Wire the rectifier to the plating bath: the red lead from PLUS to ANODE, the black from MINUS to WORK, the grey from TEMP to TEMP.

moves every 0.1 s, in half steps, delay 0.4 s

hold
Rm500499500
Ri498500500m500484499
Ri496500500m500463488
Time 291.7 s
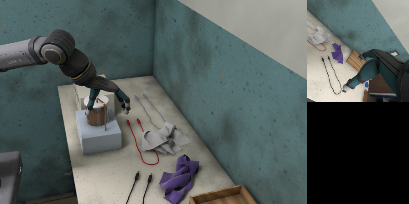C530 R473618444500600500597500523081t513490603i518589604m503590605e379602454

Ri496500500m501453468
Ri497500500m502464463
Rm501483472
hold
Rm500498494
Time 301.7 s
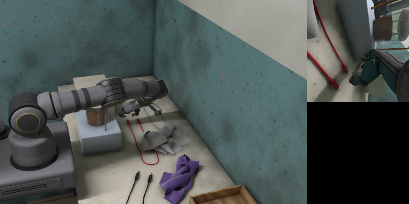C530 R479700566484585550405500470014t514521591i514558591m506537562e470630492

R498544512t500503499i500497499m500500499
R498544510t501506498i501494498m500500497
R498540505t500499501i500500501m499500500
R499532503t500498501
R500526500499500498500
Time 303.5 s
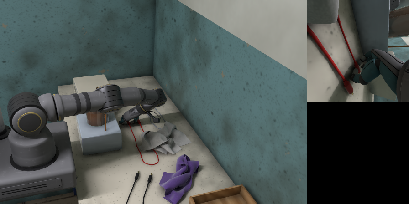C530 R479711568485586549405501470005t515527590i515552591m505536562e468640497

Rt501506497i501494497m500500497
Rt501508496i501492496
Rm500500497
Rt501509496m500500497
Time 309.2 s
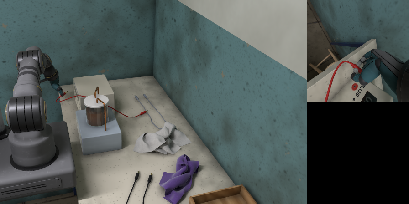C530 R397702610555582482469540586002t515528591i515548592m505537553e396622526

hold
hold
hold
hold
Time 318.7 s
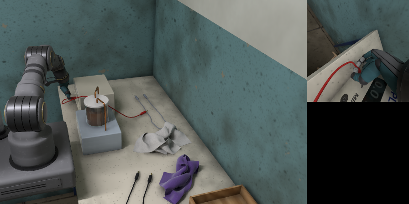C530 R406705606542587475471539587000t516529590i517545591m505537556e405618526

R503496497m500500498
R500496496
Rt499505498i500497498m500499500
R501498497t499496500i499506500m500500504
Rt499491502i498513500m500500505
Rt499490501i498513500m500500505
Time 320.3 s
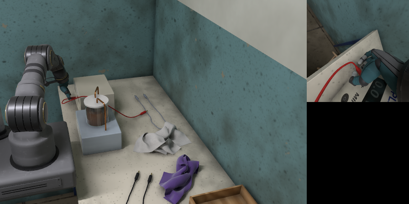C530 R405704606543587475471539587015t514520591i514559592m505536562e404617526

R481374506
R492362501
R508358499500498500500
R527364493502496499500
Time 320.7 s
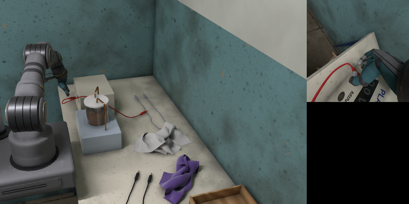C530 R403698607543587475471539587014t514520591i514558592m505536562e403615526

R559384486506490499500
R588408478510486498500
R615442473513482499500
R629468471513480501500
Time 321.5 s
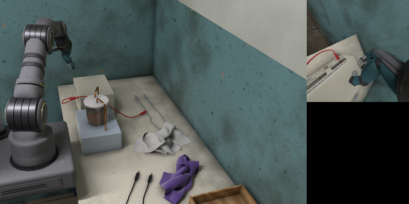C530 R415663605545588484464534587014t514520591i514558592m505536562e410595515

R637520470516478502500
R635532471516478502500
R629548471519478503500
R623562472517478504500
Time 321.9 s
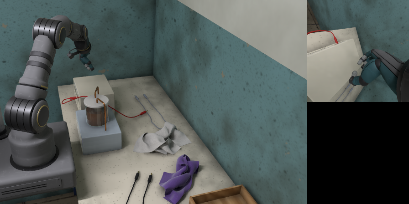C530 R434662601546589495456528585014t514520591i514558592m505536562e421588508

R617574474517480504500
R611582475517480504500
R609586475517480504500
R607586476518480506500
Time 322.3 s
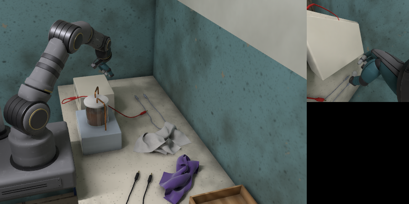C530 R458668597544589510444519580014t514520591i514558592m505536562e435589503

R607586476518480506500
R603586476516480506500
R593580478515484505500
R575572481512486503500
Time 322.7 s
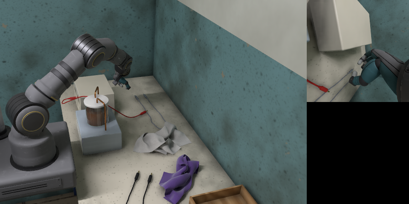C530 R476681594540589522435511575014t514520591i514558592m505536562e453598499

R549558488
R525544492
R509526496
R503512497
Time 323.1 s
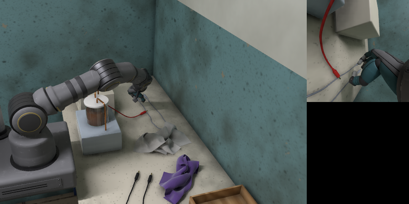C530 R491694591534588533427503568014t514520591i514558592m505536562e466616495

hold
hold
hold
R500514500t500501499i500499499
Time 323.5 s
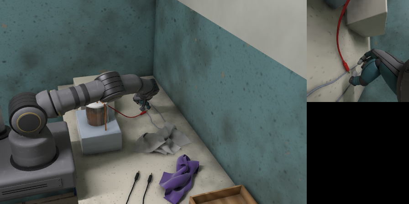C530 R496701590533587537425500566014t514520591i514558592m505536562e469626494

R500528500t500504499i500496499m500500499
R500542500t500502500i500498500m500501500
R499544498501500502500t500502500i500498500m500501500
R499540498t501505499i501495498m500500498
R499532498t500499500i500499500m500500501
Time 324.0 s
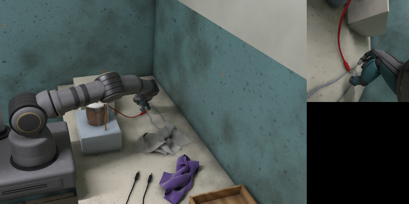C530 R496702590533587537425501566014t514520591i514558592m505536562e469627494

R499522498t500500501i500501500
Rm500500501
hold
Rt500502500i500498500
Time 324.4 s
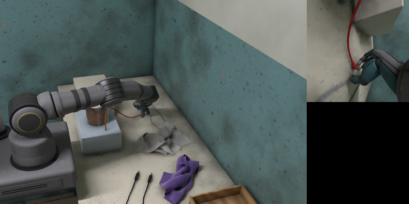C530 R496710590532587537425500566008t515525590i515553591m505537561e469632495

Rt500505500i500496501
hold
Rt501503500i501496500
Ri501495500
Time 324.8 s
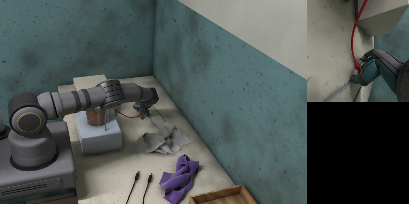C530 R496711590532587537425500566009t514524590i515555591m505537562e469634496

hold
Rt500498500i500499500
Rt500502498i500497498m500500498
Rt501506496i501494496m500500497
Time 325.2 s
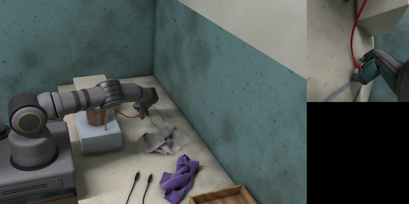C530 R496711590532587537425500566003t514529590i515551591m505537562e469634496

Rt501507496
Rt501508497i501493498m500500497
hold
Rm500500497
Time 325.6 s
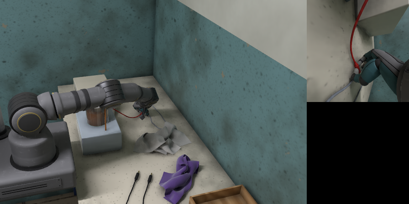C530 R496711590532587537425500566003t514528590i515549590m505537561e469634496

Rt501508497i501492497
Rm500500497
hold
hold
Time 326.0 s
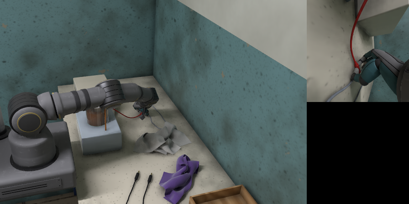C530 R496711590532587537425500566002t514529590i515549591m505537557e469634496

R502488499t501509496m500501498
R501472497
R495450498499500498500
R482434494497502497500t501506497i501494497
R461416490493504494500t501503499i501496499e487396486
R444402485490508491500i501496498
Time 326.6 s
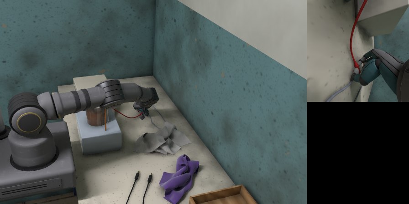C530 R496711590532587537425500566002t515529590i515549591m505537554e469634496

R430390480489510489500t501505498i501495498
R423386478489512489500t501506497i501494497
R421384477487512490500t501507497
R419382478486514488500t500508496i501493496
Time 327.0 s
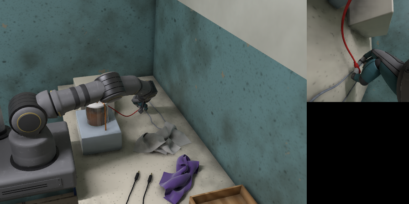C530 R494704590533587536425501567002t515529590i515549591m505538553e469625494

R421382477485514489500t501509496i502492496
R419384478485514489500
R414388478485512491500t501509496i501491495
R406398477485512491500i500491495
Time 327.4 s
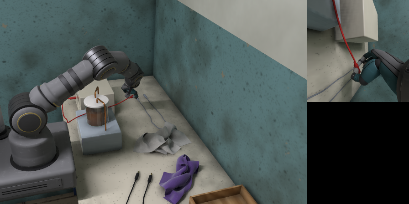C530 R484687587540587529429509570002t515529590i516549592m505538553e461602492

R393414474485514489500
R381432470485514489500
R373454467483514490500
R368472465483514490500
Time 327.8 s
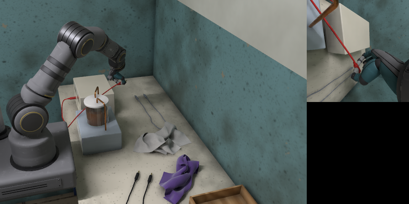C530 R469666583548586518436520575001t515529590i516549592m505538553e444584490

R365488464483514492500
R365494459483514492500
R370498449483514492500
R379498436483514492500
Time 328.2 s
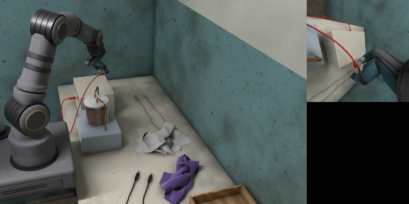C530 R454655579553584508443529577002t515529590i515548592m505538553e427575486

R404504412483516490500
R433514394483516492500
R459542389482516493500
R479572398480516493500
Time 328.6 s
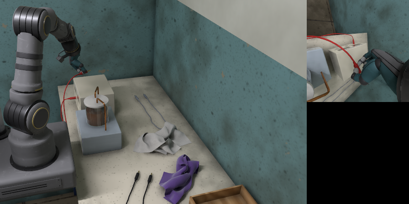C530 R430653572558581495451540577001t515529590i515548591m505538553e417573483

R489602418480516493500
R494620435482514493500
R494630446482514494500
R495634452482512494500
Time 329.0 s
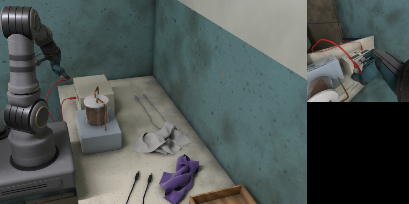C530 R417654559561577485459548577001t515529590i515548591m505538553e411571476

R495634457483512496500
R497632458485512495500
R500620463488510497500
R505604470490510496500
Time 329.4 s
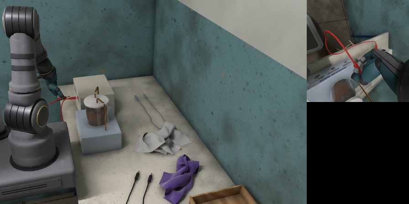C530 R415672544563572470468559575001t515529590i515548591m505538553e412572482

R509576481493506499500
R511550491e490528537
R510526498
Rt500506497i501493496
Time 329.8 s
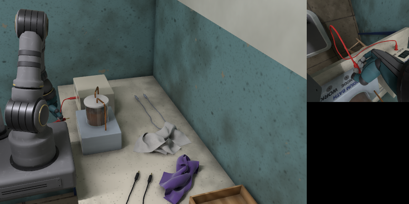C530 R414693537562567460475566571001t515529590i515548591m505538553e413579498

Rt500504499i501496498
hold
hold
Rt500504498
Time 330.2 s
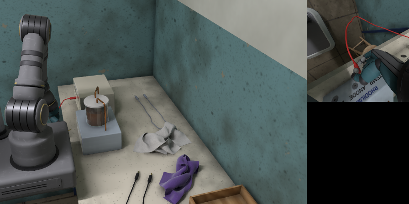C530 R415703535562565455478569569002t515529590i515548592m505538553e411585506

hold
hold
hold
hold
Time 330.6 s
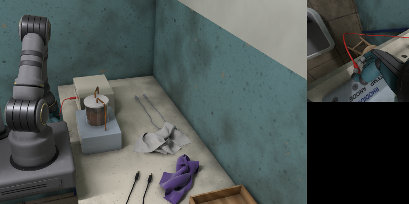C530 R415704535562565456477569569002t515529591i516549592m505538553e411585506

hold
hold
hold
hold
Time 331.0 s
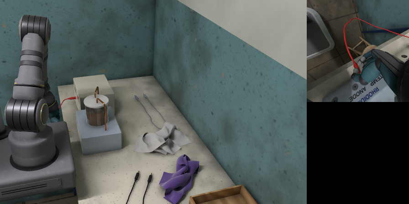C530 R415704535562565456477569569002t515529591i516549592m505538553e411585506

hold
hold
hold
hold
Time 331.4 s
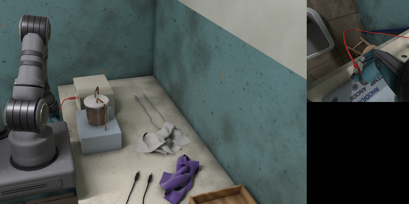C530 R415704535562565456477569569002t515529591i516549592m505538553e411585506

hold
hold
hold
hold
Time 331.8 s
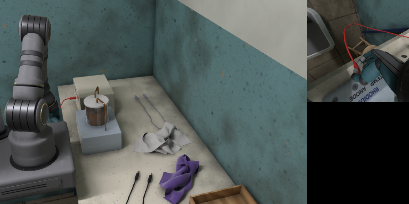C530 R415704535562565456477569569002t515529591i516549592m505538553e411585506

hold
hold
R513498490499502503500
R524498481
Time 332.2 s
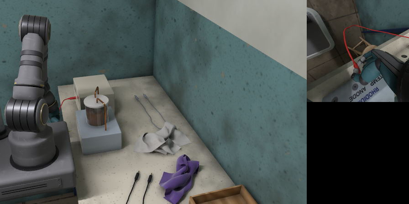C530 R415704535562565456477569569002t515529591i516549592m505538553e411585506

R536498472500504504500
R541500469500506504500
R538500477500506504500
R531500487
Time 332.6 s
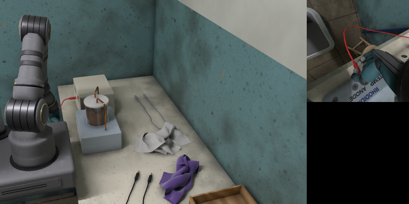C530 R416704535562565456477569569002t515529591i516549592m505538553e411585506

R524498496
R522498500
R520498502
R519498503
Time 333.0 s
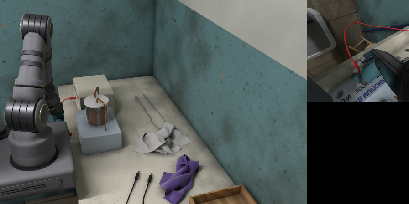C530 R421704531559566454478568570002t515529591i516549592m505538553e414583504

hold
hold
Rt501505498i501495497
Rt501506498i501494497
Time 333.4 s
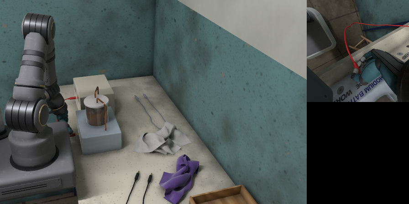C530 R425704531558567453478568570002t515529591i516549592m505538553e415583503

Rt500507497i501493496
Rt500508497i501492496
R506500499t500509496i501491495
R509500501
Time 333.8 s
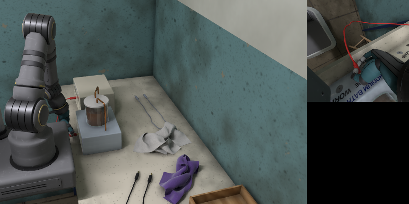C530 R426704531558567453478568570002t515529590i516549592m505538553e416583503

R513500501
R514500503
Rt500505498i501495498
R507498501t499500500i500499500
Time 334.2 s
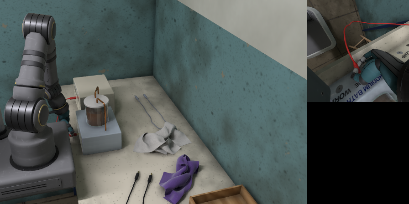C530 R426704531558567453478568570002t515529590i515549591m505538553e416583503

Rt500499500i500501500
R504498498t500498500i500502500
R498500496t500498500i500503500
R489500494t500497500i500503500
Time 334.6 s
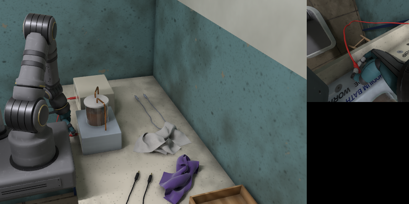C530 R427704531558567453478568569002t515529590i515548591m505538553e416583504

R482498493t500497500
R476498490t500498500i500503500m500499503
R481498491i499502500m500500505
Rm500500505
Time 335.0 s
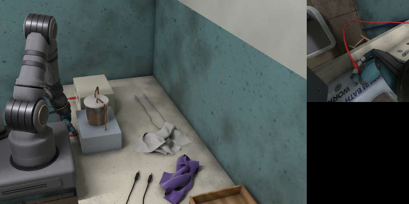C530 R427704531558567453478568570005t515527591i515551592m505538553e416583504

Rm500500505
Rm500499504
Rt500505500i501495500m500499504
hold
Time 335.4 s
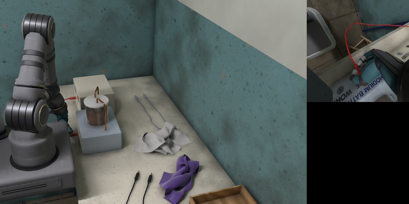C530 R424704531558567453478568570008t515524591i515553592m505537554e415583503

Ri501495500
Ri500496500
hold
Rt500502500
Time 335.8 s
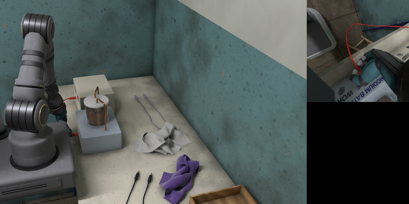C530 R423704530558567453478568570008t515525591i515554592m505536561e415583503

Rt499499499i500498499
Rt500501498i501496498m500500498
Rt500502498m500500497
Rt501504498i501496498
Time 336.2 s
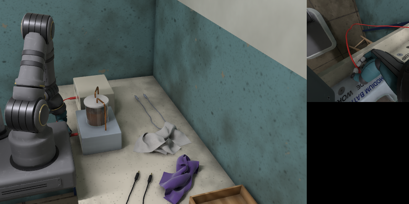C530 R423704530558567453478568570000t515529591i515548592m506536562e415583503

Rt500503499m500500497
R504498500m500500497
R510498502i500497499
R514498503m500500497
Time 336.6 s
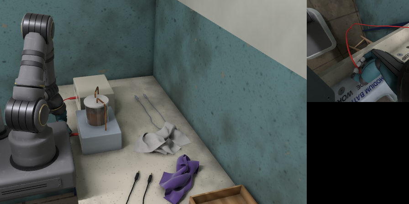C530 R423704530558567453478568570000t515529590i516546591m506536561e415583503

R517500504
R521500504t500504499i501496498
R524500505m500501498
R524498505i501495498
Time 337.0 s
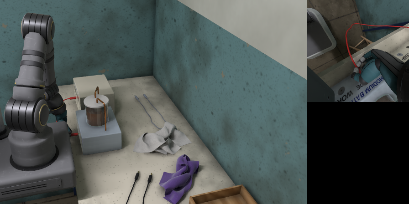C530 R423704530558567453478568570000t515530589i516546591m506536558e415583503

R520498502t500505498
R519498503i500494498m500501499
hold
hold
